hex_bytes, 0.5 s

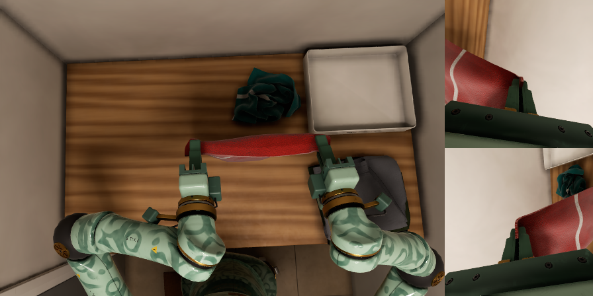R 195 695 108, -11 47 88, 2 88 -47, 3. L -54 686 97, -6 47 88, -4 -88 47, 3. Base. Camera 2025, 0 99 14, 100 0 0

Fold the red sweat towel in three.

800800800800800800FFF800800800800800800FF7800800800
